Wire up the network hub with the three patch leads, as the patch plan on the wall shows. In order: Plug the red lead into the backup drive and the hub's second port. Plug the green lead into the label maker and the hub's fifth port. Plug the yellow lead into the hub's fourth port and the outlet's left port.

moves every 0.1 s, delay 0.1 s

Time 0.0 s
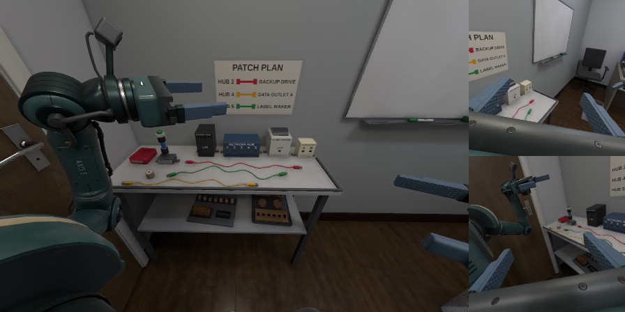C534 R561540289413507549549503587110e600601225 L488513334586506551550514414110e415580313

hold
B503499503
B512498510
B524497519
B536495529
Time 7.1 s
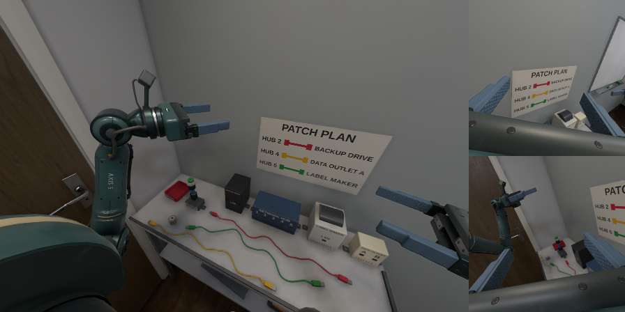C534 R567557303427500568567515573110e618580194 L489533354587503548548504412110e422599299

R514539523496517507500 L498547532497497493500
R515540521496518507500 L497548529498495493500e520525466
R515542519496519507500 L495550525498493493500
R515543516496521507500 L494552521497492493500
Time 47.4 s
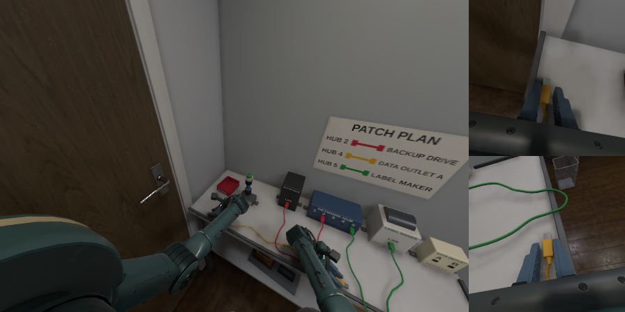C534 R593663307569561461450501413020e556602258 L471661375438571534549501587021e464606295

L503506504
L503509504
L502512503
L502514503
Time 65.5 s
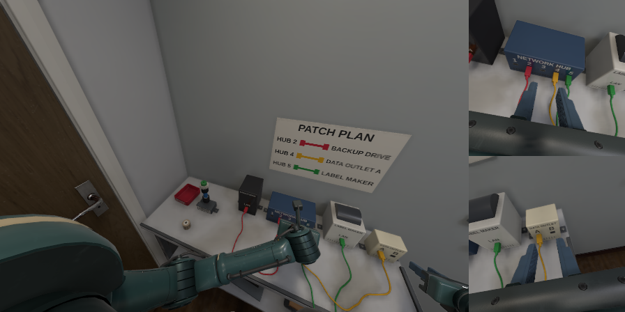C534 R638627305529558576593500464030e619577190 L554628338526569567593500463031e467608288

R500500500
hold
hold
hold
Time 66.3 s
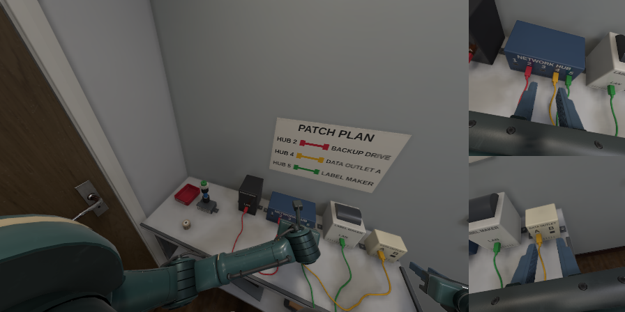C534 R638627305530559576593500464030e619577190 L554628338526569567593500464031e468608288

done
